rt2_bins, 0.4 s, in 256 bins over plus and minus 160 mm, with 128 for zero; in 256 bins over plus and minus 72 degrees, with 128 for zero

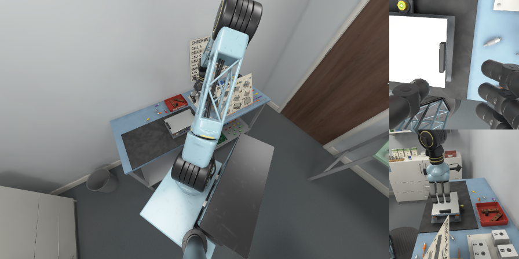R 342 -572 244, 7 13 -99, -48 -87 -15, 59, tips 0 -42 176, 30 40 178, 0 40 178, -30 40 178. Base. Camera -24 140 969, 28 -50 -82, -87 -49 0

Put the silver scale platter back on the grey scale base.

1 128 128 128 128 128 128 155 128 128 128 128 128 128 128 128 128 128 128 128 128 128 128
